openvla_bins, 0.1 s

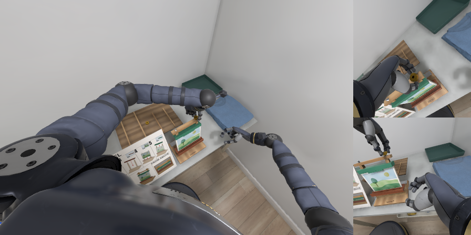R 283 126 697, -74 51 43, -23 -80 56, 25, tips 16 27 124, 23 68 126, 7 67 125, -10 40 66, -22 39 60. L 111 -4 669, 13 70 70, 42 60 -68, 30, tips 15 -25 124, 23 -69 125, 6 -69 125, -9 -40 62, -21 -40 57. Base. Head 22 55. Camera 1587, 0 -57 -82

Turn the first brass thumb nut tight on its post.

128 128 128 128 128 128 67 128 128 128 128 128 128 128 128 128 128 128 128 128 128 128 128 128 128 128 122 121 83 128 128 128 128 128 128 128 128 128 128 128 128 128 128 129 128 128 128 128 128
